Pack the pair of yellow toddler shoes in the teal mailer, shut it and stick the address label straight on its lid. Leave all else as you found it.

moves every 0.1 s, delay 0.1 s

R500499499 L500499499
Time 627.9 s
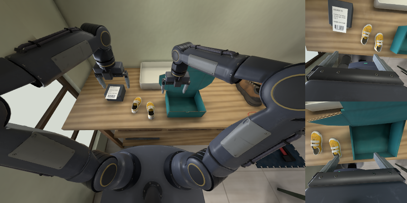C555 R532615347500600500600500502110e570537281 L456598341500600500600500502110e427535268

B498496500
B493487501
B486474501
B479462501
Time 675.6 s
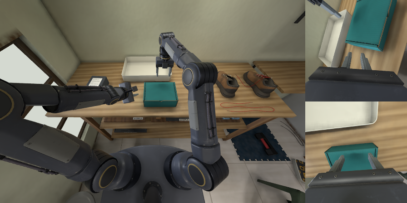C555 R522622392500600496600500500067e544560319 L472629361537564568522565427028e430535271

R522485483503500500473 L445502506510494496500
R516490488 L445502506510494497500
R508495494 L444503505510495499500
L444502505510496500500
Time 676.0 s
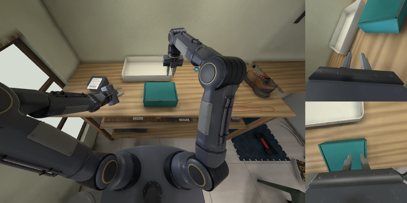C555 R532615385500600500600500501026e552550310 L448630364534550580533573440028e425537272

L443502505510497502500
L445502504510499504500
L446503504510501506500
R501499499 L446503504510502507500
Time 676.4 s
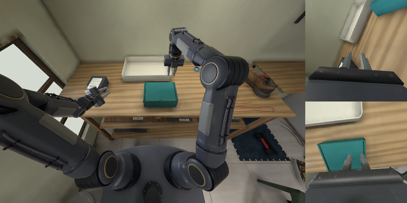C555 R532615385500600500600500500026e552550309 L423632366529539587532582453028e421541279

L445503504509505509500
L447503504509507511500
L451503503508509512500
L456503502507510512500
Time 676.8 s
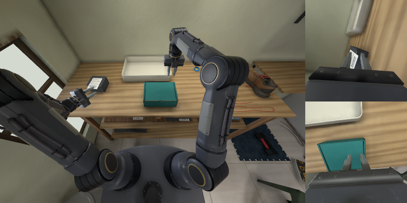C555 R532615385500600500600500500026e552550309 L399634368532530590518591463028e413549289

L467502501505509510500
L480501500503506507500
L491499499
L497499499
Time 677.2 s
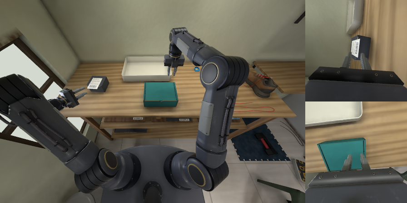C555 R532615385500600500600500500026e552550309 L384635368539529587499595469028e406557295

L501499500500500500500
L501499500
hold
hold
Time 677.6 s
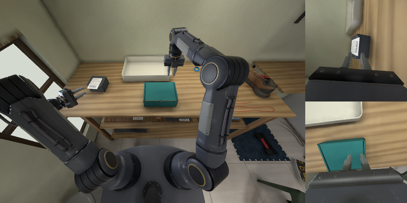C555 R532615385500600500600500500026e552550309 L383635368539529587498595469028e405558295

hold
L502498499
R502500499 L502498500
hold
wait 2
